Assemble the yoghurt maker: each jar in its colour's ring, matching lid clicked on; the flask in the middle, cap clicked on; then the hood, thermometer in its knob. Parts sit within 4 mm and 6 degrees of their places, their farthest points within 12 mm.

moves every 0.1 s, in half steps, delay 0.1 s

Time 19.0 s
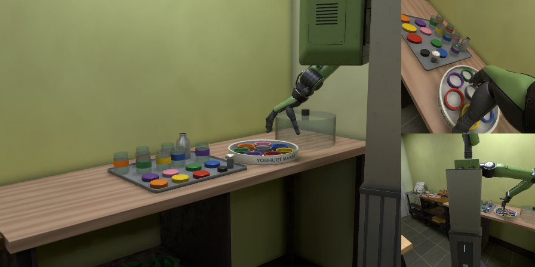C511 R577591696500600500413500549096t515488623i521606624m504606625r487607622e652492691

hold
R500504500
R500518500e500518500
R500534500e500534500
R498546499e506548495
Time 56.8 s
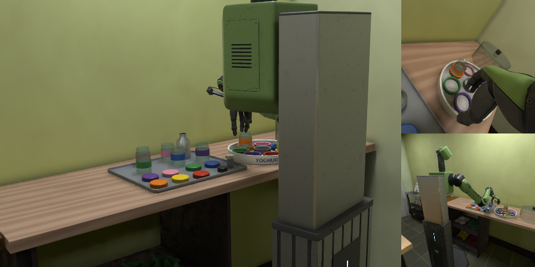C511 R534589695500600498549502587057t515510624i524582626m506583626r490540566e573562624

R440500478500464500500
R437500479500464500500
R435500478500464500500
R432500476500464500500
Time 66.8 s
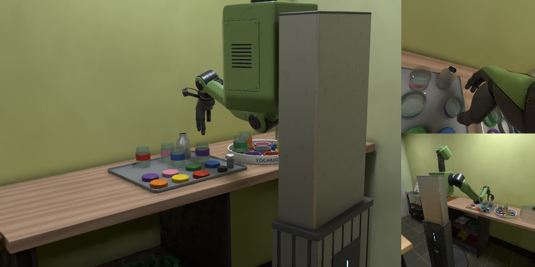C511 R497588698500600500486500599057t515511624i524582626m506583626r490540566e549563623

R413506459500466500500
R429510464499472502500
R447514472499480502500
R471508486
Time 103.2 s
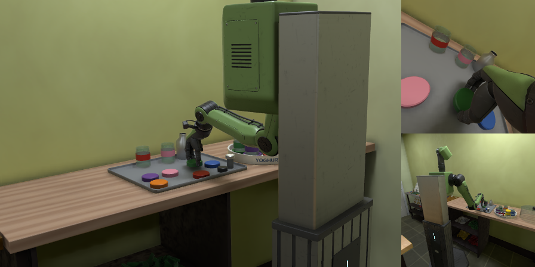C511 R492611677500600500465500594053t515513624i524581625m506581625r490540561e555576605

R562454556500534500500
R565462560500536500500
R566468560500536500500r500501498
R566468560500536500500
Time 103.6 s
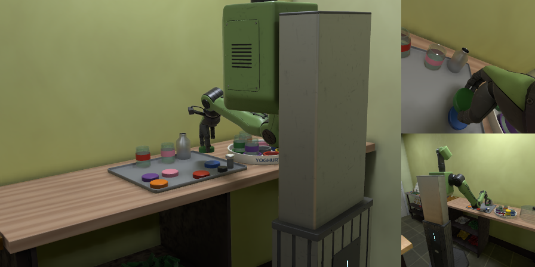C511 R506600690500600500492500600053t515513624i524581626m506581625r490540559e561570616

R569470560500536500500
R570472562500536500500r500501499
R572474563500536500500
R574476564500536500500
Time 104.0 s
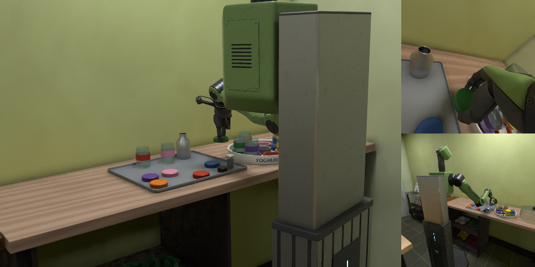C511 R519595701500600500516500599053t515513624i524581626m506581625r490542557e564564623

R575478565500534500500
R566488556500526500500
R548504538502516501500
R528510520502508501500
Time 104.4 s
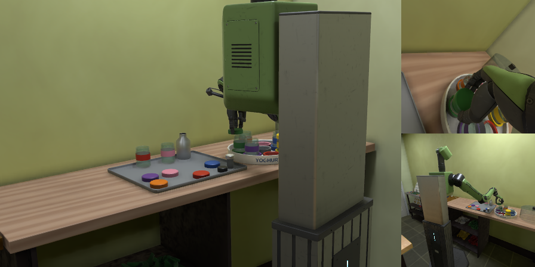C511 R534591715500600499539501592053t515513624i524581626m506581625r490542556e565556631

R512504508
hold
hold
R501500498
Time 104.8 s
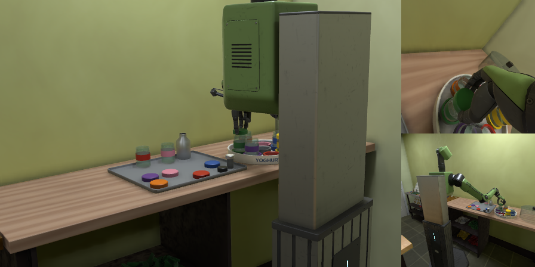C511 R537592718500600500543500590053t515513624i524581626m506581625r490542556e566554632

hold
hold
R501500498
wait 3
R498514499500498500500
R496526498500496500500
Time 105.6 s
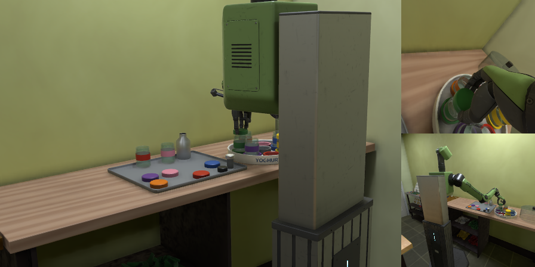C511 R537593718500600500543500590053t515513624i524581626m506581625r490542556e566555632

R497522496
hold
hold
hold
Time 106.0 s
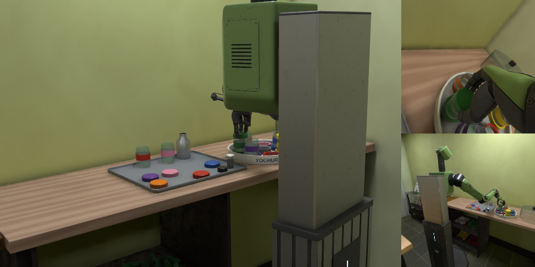C511 R537596717500600500541500591053t515513624i524581626m506581625r490542556e566556631

hold
hold
R497498501
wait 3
R500502500t501511499i499494499m500494499
Rt501500500i500499500m500499500
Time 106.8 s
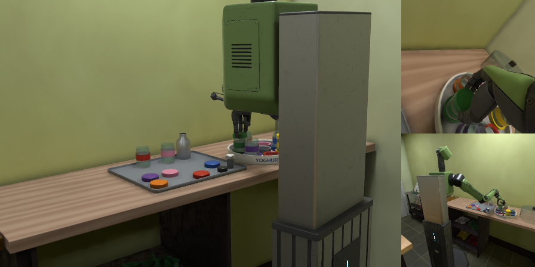C511 R537596717500600500541500591053t515513624i524581626m506581625r490542556e566556631

R498502499t500499500i500502500m500502500
R498498499t500498500i500503500m500503500
R501484498500502500500t500497500i500504500m500504500
R503468499500504500500t500493500i500506500m500506500r500499502
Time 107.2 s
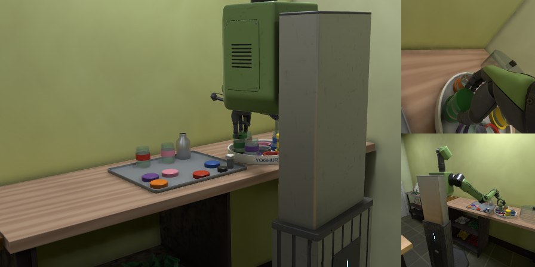C511 R537596717500600500541500591058t515511624i524583625m506584625r490542556e566556631

R501474498t500495500i500504500m500504500r500499505
Rr500499505
Rr500499506
Rr500499505
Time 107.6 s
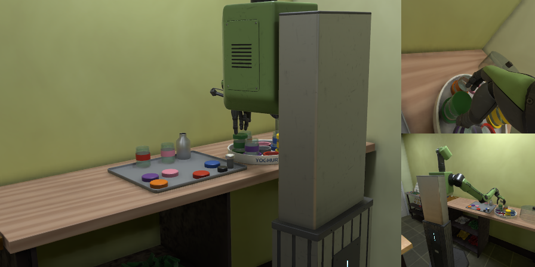C511 R537592717500600500543500590068t515505624i524588626m506588625r490541562e566555632

hold
R500500500500500500500
Rt500508500i500492500m500492500r500500501
Rt500512500i500488500m500488500
Rt500511500i500488500m500488500
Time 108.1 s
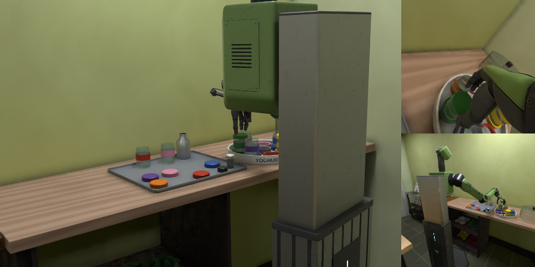C511 R537592717500600500543500590065t515506625i524586626m506587625r490540566e566555632

Rt500510500i500488500m500488500
Rt500510500i500487500m500488500
Rt500509500i500494500m500490500
Rt500509500i500495500
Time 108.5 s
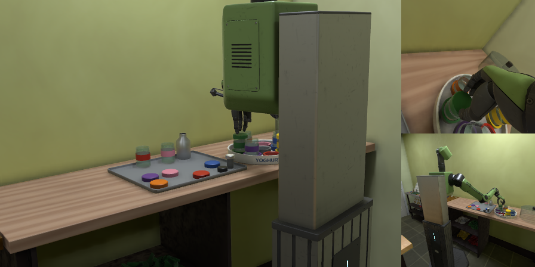C511 R537592717500600500543500590031t515522625i524568626m506569625r490540566e566555632

Rt500504500
Rt500500499
Rt501504499i499496499m500497499r500500499
R501504498t500502500i500499500m500499500r500501500
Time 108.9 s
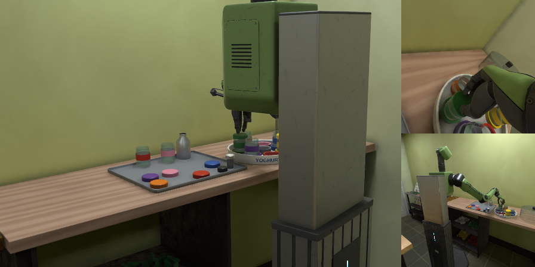C511 R537592717500600500543500590023t515527624i524565626m506565625r490540566e566555632

R503514499r500500501
R503522499500498500500m500501500r500500501
R500526500i500501500m500501500
R501534498498496499500
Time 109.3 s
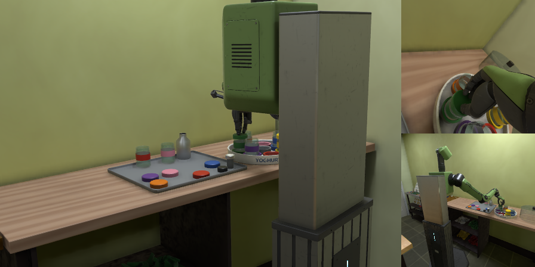C511 R537594717500600501542500591019t515529624i524563625m506564625r490540567e566555631

R503544499498496499500
R503548499496496498500i500501500
R504550500
hold
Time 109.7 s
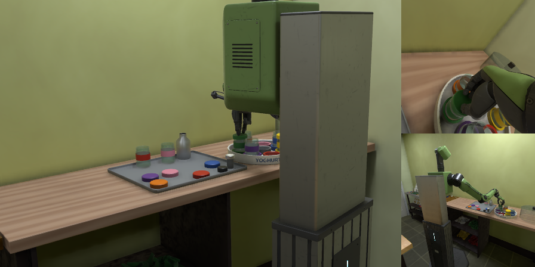C511 R537594717499600502540499592019t514530624i523564625m506564624r490540567e565555631

Rm500502501
R507548499496500498500t502504499i500499500m500499500r500500499
Rt503508498i500497499m500497499r500500497
Rt503511498i500495499m500496499
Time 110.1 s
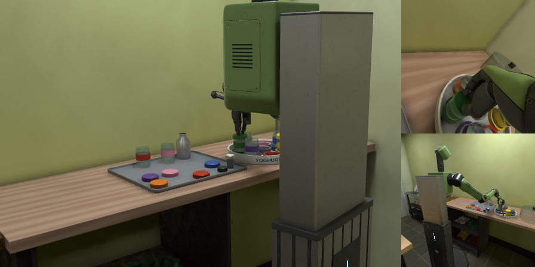C511 R536594717499600502540499592019t513530623i523564625m506564624r490540566e565555631

R508532497496502498500t503508499i500498500m500499500
R509504500496506498500t502495501i500508501m500511502r500500501
R504486497496506498500t501476502i501520501m501523502r500500502
R494476488496502498500t500470501m500523501
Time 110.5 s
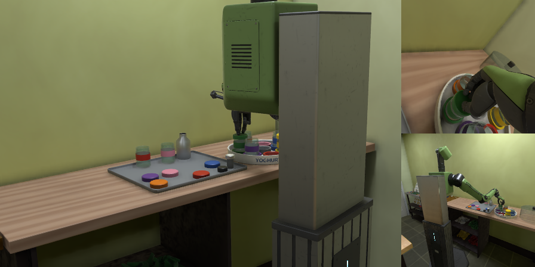C511 R537594717500600500542500591030t515527624i524571626m506571625r490540565e566555631

R472478471498492499500t500479500i500518500m500518500
R447490453500480500500i499508500m500508500
R432504443501470498500m500503500
R426510441498466499500
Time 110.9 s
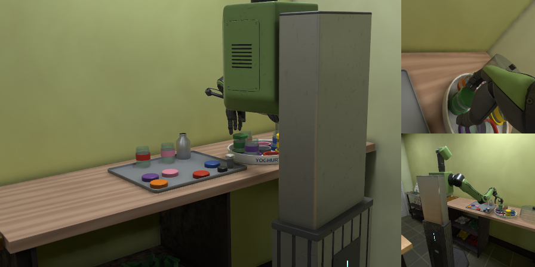C511 R529591710500600500533500594067t515506624i524588626m506588626r490540566e565557629

R425510440498466499500
R426510441500464500500
R426512441500464500500
R428512441500464500500
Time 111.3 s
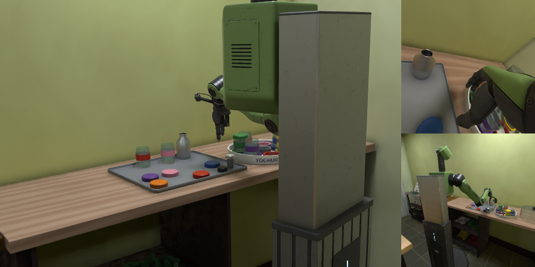C511 R514593697501600500507500600068t515506624i523588626m506588625r490540566e563565622

R430512442500466500500
R429512444499466502500
R428512441498464499500
R428514441498464499500
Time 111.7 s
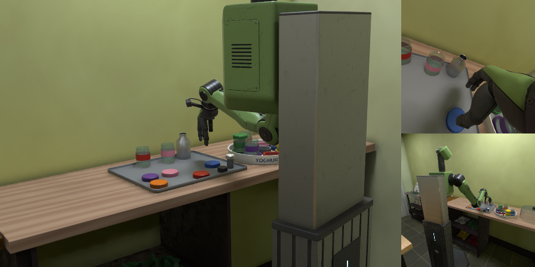C511 R499596685501600500481500598068t515506624i523588626m506588625r490540566e557570615

R428512441499466502500
R426512441499464502500
R427512439500464500500
R425514438499464502500
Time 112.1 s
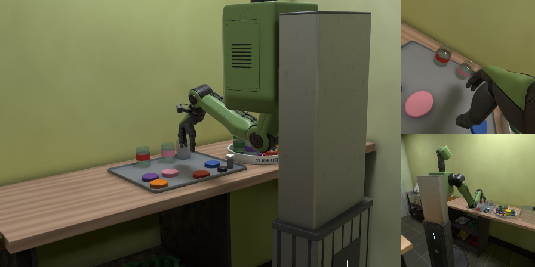C511 R484598672501600500456501590068t515506624i523588626m506588625r490540566e549574607

R424514437499466502500
R423514434499464502500
R423514434500464500500
R421518434500466500500
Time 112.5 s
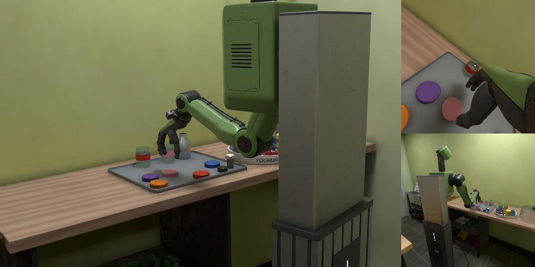C511 R468601659501600500433500575068t515506624i523588626m506588625r490540566e539576598

R429518440499470502500
R445518452499476502500
R465514470500486500500
R485506486500494500500
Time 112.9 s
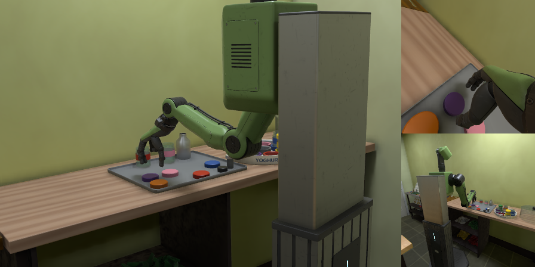C511 R455605648500600500420500560068t515506624i523588626m506588625r490540566e530576590

R495502496
hold
hold
hold
R500526500
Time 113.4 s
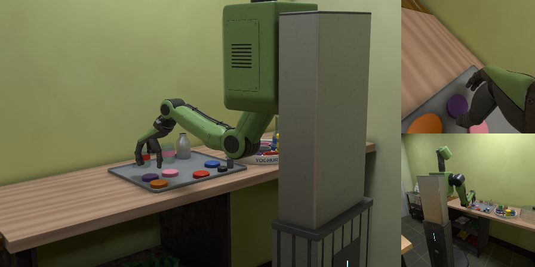C511 R454605647500600500419500558068t515506624i523588626m506588625r490540566e528576589

R500550500
R502552501500502500500
R502540501
R500522500
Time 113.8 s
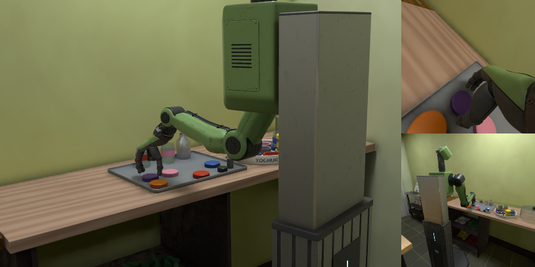C511 R454613647500600500419500559068t515506624i523588626m506588625r490540566e530576588

hold
R500500500
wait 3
Rt500507501i500497500m500495500
hold
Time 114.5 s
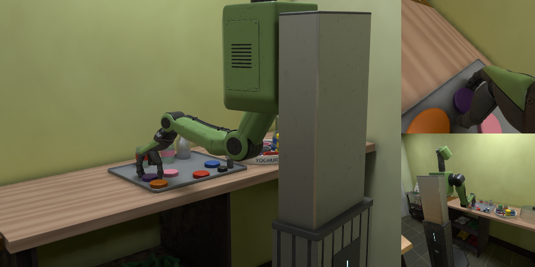C511 R454616647500600500419500559068t515506624i523588626m506588625r490540566e530577588

Rt500506500m500495500
Rt500503500i500497500m500495500
Rt500503500i500497500m500495500
Rt500498500i500497500m500500499
Ri500496500m500501500
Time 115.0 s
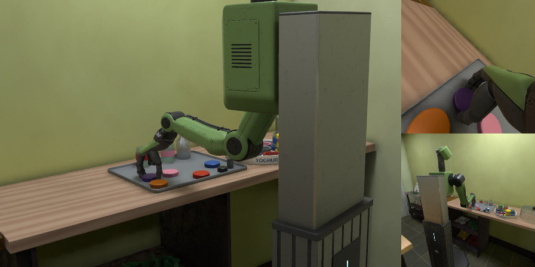C511 R454616647500600500419500559056t515512625i523583626m506582626r490540566e530577588

Ri500496500
Rt500503500i500500499m500498500
Rt501513499i500497499m500494499r500500498
Rt501521497i500493499m500490498r500500497
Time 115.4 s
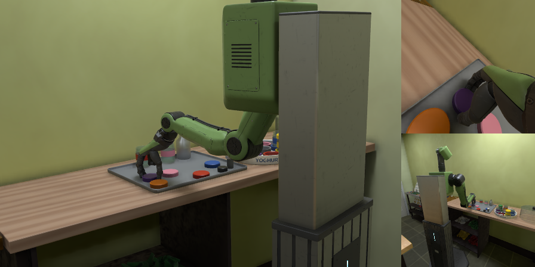C511 R454616647500600500419500559057t515510625i523581626m506583626r490540566e530577588

Rt501522497i499490500m500490498
R502488501t501522496i499487499m500488497r500500497
R505470503500502500500m500487498r500500497
R519456511500508500500
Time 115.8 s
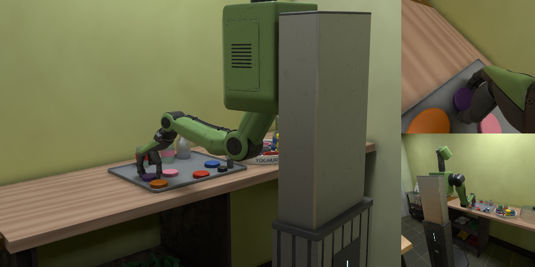C511 R454615647500600500419500559053t515514624i524582626m506581625r490540562e530577588

R540452523500514500500r500500497
R561454536500522500500
R579460544498530499500
R589468551498536499500t502523496r500501498
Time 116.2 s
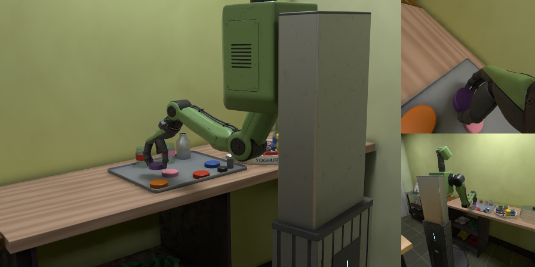C511 R462605652500600500426500567053t515513624i524581625m506580626r490540559e534577591

R590476552500538500500
R589482551500538500500
R585486549499538497500r500501499
R581486549499538497500
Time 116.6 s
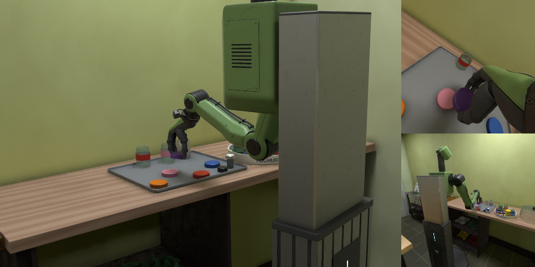C511 R481600662500600499447500585053t515513624i524581625m506580626r490541557e547578599

R580488547500538500500
R578488546500538500500
R575488542501536498500
R571488541501536498500
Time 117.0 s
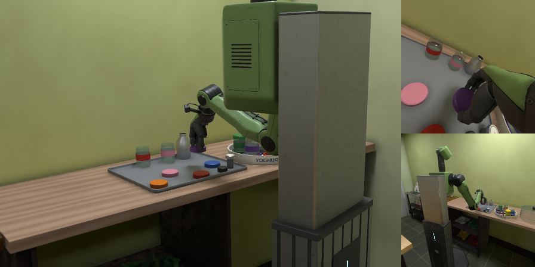C511 R498597672500600499473501596053t515513624i524581625m506580626r490542556e559576606

R570490540500538500500
R568492539500538500500
R566490538501538498500
R564490537501538498500
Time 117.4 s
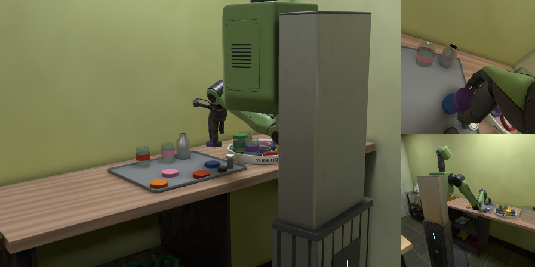C511 R514595682499600499505501600053t515513624i524581625m506580626r490542556e569571614

R562490536501538498500
R561492534501538498500
R560492533500538500500
R558492532500538500500
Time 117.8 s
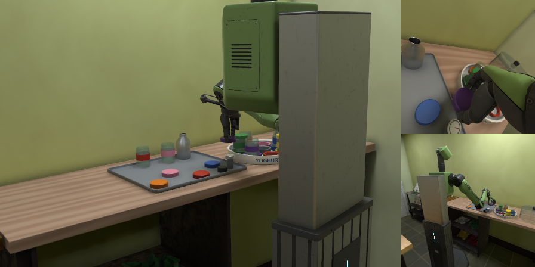C511 R527593689499600499533501595053t515513624i524581625m506580626r490542556e573566620

R558492532501538498500
R558492532501536498500
R558494532501538498500
R552498529501534498500
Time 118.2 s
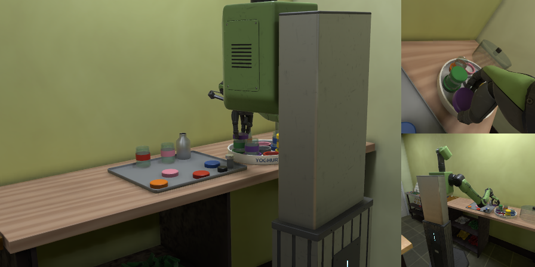C511 R538592696499600499555501584053t515513624i524581625m506580626r490542556e575563623

R544500523503526499500
R531502515503516499500
R514502507
R504500502500502500500
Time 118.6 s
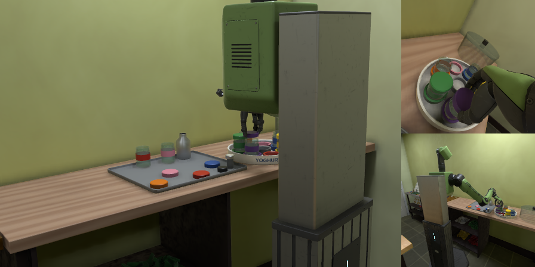C511 R547592701500600500570500571053t515513624i524581625m506580626r490542556e576559626

hold
Rt503523497m500488497r500501499
R499502497
R497510496500496500500
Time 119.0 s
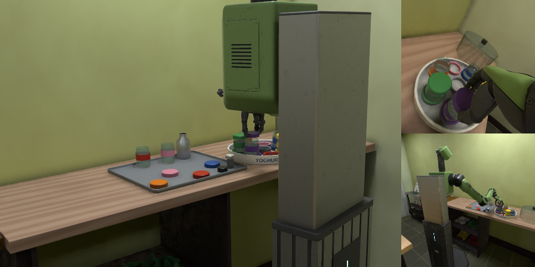C511 R548592701500600500571500570053t515513624i524581625m506580626r490542556e576559627

R497516496
R499520497498496499500
R498514499500496500500
R498506499
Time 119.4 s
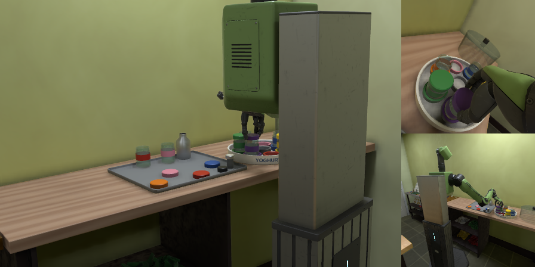C511 R547596701500600500569500572053t516513625i524581625m506580625r490543555e577560625

hold
hold
Rt501523496
Rt500512499i499494500m500494499
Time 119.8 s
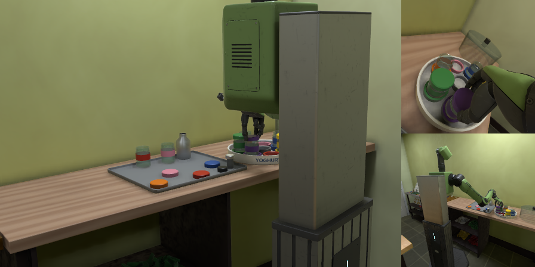C511 R547596701500600500569500573053t516513625i524581625m506580625r490543555e577560625

R498504499500498500500t501500500i500500501m500499500
Rt500498500i500502500m500501500
R497502501t500497500i500503500m500503500
R500492500500502500500t500497500i500504499m500504500
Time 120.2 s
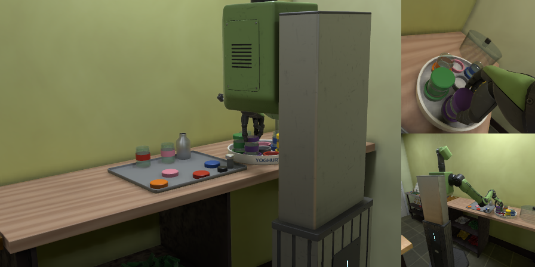C511 R547597701500600500568500573056t517511625i524582626m506581625r490543555e577561625

R500474500500506500500t500494500i500506500m500507500r500499503
R501468498500508500500t499496500i500504500r500498506
Ri500502500r500497507
R500496500m500501500r500498506
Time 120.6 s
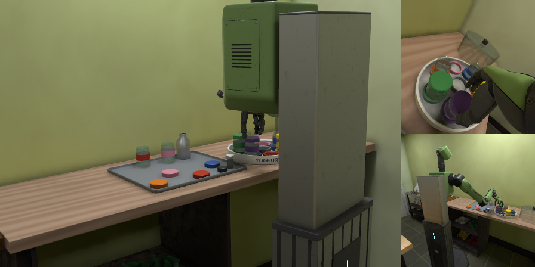C511 R547593701500600500571500571067t516506625i524588626m506587625r490542558e576559626

Rr500499505
Rr500500503
Rt499507500i500492500m500492500r500500502
Rt499510500i500489500m500488500
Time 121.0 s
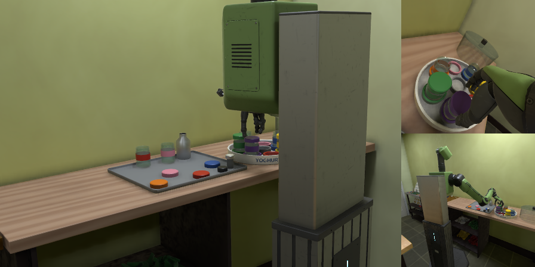C511 R547592701500600500571500571068t516505625i524588626m506588625r490540565e576559627

Rt500510500i500489500m500488500
Rt500510500i500488500m500488500
Rt500509500i500487500m500488500
Rt500510500i500489500m500490500
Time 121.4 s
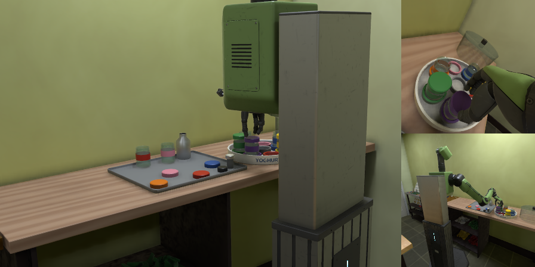C511 R547592701500600500571500571044t515516625i524575626m506575625r490540566e576559626

Rt500510500
Rt500503499m500498499
Rt501510497i499494498m500494498r500501498
Rt500502500i500499500m500499500r500501500
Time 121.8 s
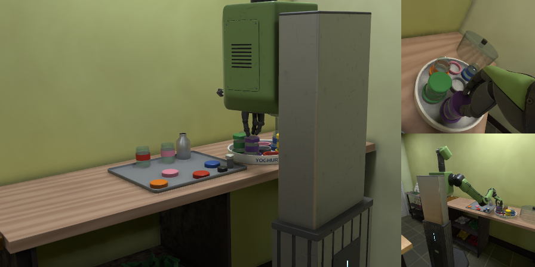C511 R547592701500600500571500571023t515527625i524565626m506565625r490540566e576559626

R500504500500498500500i500501500r500500501
R500514500
R498522499500496500500
R498524499500494500500m500501500
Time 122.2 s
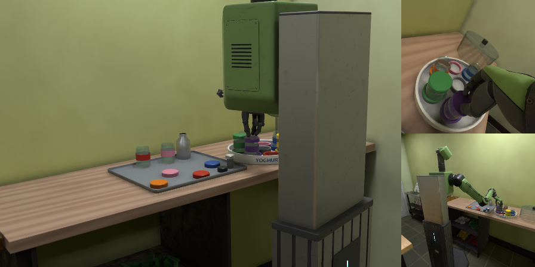C511 R547593701500600500570500571020t515529625i524564625m506564625r490540566e576560626

R501530498500494500500
R503538499498494499500
R502542501
Rm500501501
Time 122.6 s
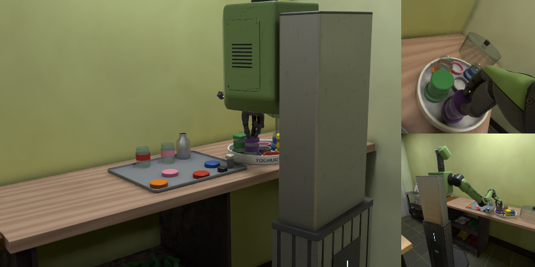C511 R547594701499600502567499574020t515530624i523565625m506564624r490540566e577560625

hold
hold
R504516502496504498500t500489500i501509501m500511502
R502492501496510498500t500477499i501518500m500519501
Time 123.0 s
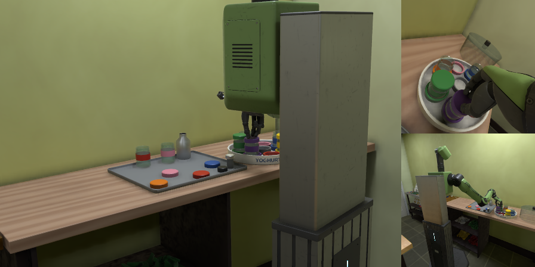C511 R547594701499600502567499574020t515530624i523565625m506564625r490540566e577560625

R496480500496506498500t500473499i501522500m500522501
R486474498498494499500t500483499i500515499m500518499
R469478490500482500500t500498501i499503500m500504500
R455486492500472500500t500504501i499497500m500497500
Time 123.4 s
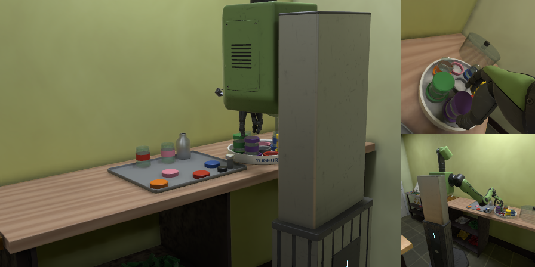C511 R545591701500600500567500574067t515505623i524586625m506588625r490540566e576559627

R447494495500466500500t500505501
R443496495500464500500
R439498493500464500500
R438496490500464500500
